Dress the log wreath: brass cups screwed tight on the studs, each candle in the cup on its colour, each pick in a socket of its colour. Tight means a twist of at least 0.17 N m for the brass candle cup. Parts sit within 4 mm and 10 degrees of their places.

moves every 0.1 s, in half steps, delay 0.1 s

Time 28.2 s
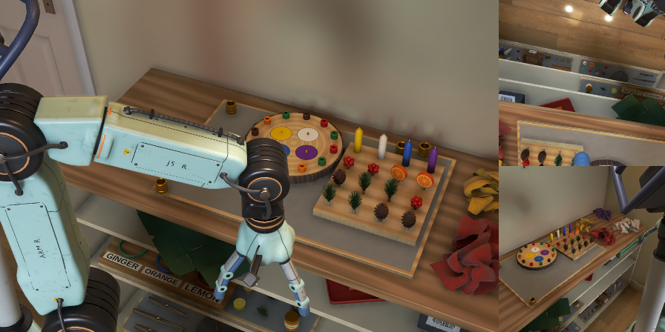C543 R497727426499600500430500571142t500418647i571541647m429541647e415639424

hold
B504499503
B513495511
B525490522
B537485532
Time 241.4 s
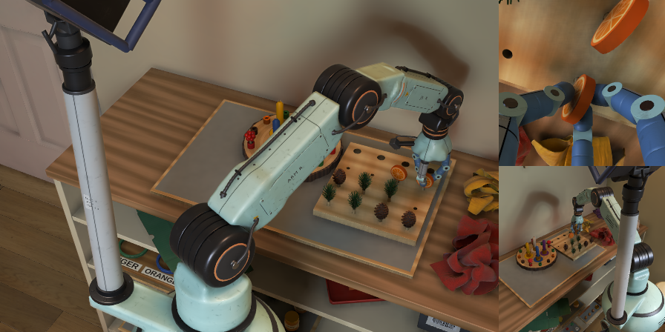C543 R600797556500600500553500585011t500484647i511507647m491506647e539694509

R500478500t500512495i486491493m510493493
R498456502t500515492i484490490m514490490
R489434508500498500500i489490492
R473422520500496500500t500515493i490491493m511490492
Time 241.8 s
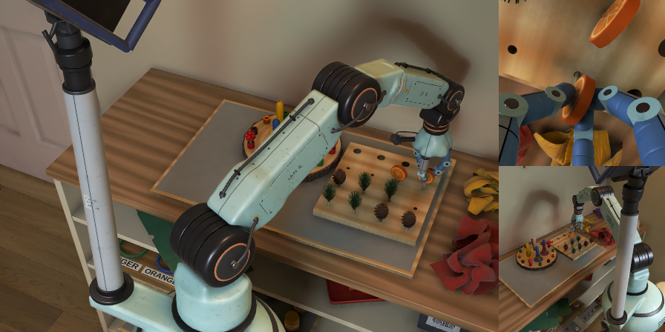C543 R599792556500600500553500585005t500486647i506506645m494506645e538691508

R450428535500490500500t500514493i491490493
R431440550500486500500
R418456558498484502500
R413468561500484502500i488491491m512491491
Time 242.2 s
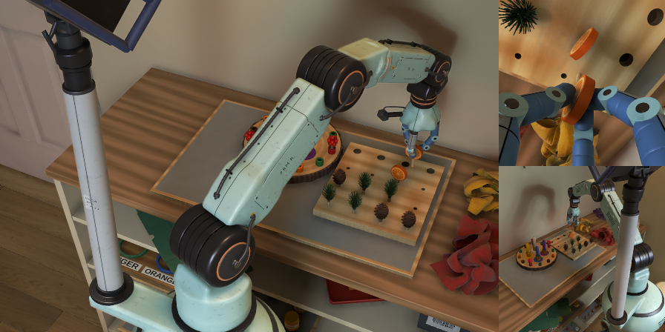C543 R589776564500600500548499588004t500486647i506505645m494505645e529682509

R413474563500482500500
R411474565500482500500
R411476565500482502500
R411476565500482502500
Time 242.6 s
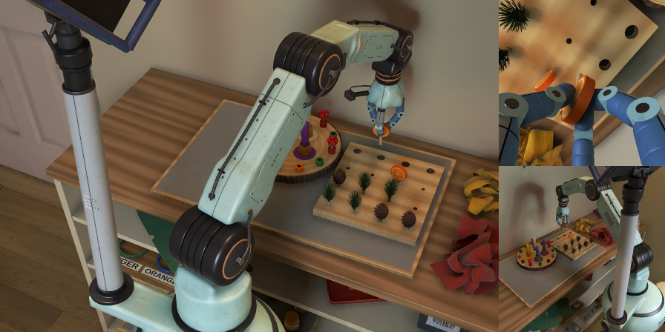C543 R570770577501600500536500593004t500486647i505505645m494505645e519677514

R411476563500482500500
R411478563500482500500
R411478563502482502500
R413478563502482502500
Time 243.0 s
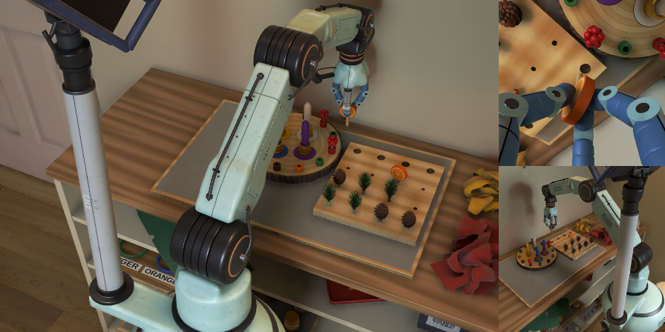C543 R551765591501600500522500597004t500486647i505505645m494505645e510677519

R411476565500484500500
R411476565500484500500
R413478563500484500500
R413480563502484502500
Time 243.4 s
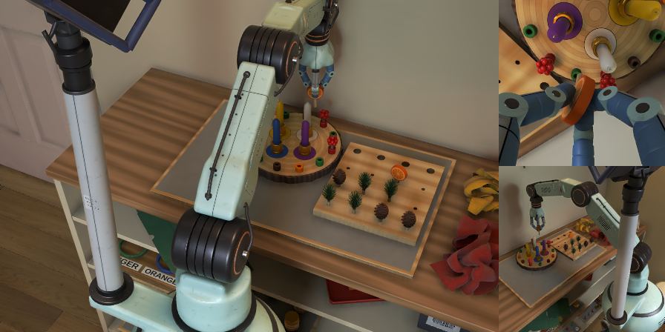C543 R533760604500600500511500599004t500486647i505505645m494505645e501680526

R411492563502484502500
R413508561500484500500
R422540554500486500500
R440570545500490500500
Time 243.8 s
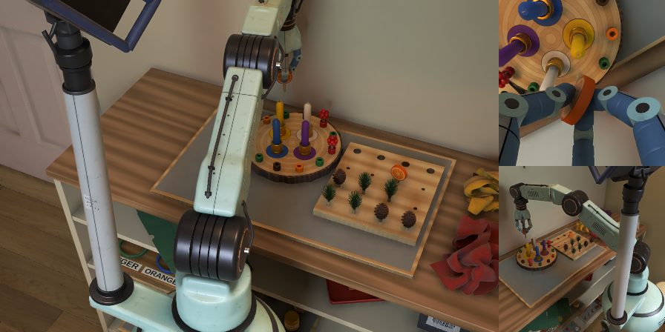C543 R512758619500600500497500600004t500486647i505505645m494505645e493691535

R461590530
R477598519502498500500
R489582508
R497556504
